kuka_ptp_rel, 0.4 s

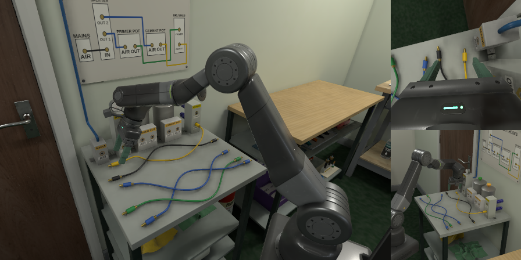R joints -2 47 57 23 62 -63, 728 35 909, 23 35 -91, 83 -56 0, 82. Torso joints 367. Camera 178 518 1398, 39 -78 -48, -88 -46 4

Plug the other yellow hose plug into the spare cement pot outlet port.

PTP_REL {A1 -1.51, A2 3.37, A3 0.15, A4 -2.61, A5 -3.76, A6 3.87}
GRIP(71.3)
